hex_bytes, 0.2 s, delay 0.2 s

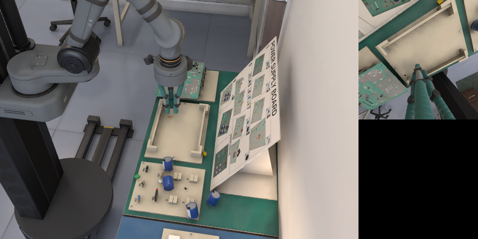R -24 924 912, 0 100 0, 7 0 -100, 16. Base. Camera 1775, 0 73 68, 100 0 0

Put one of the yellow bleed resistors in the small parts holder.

7F97FA80E7FB7FE653DFD800800800
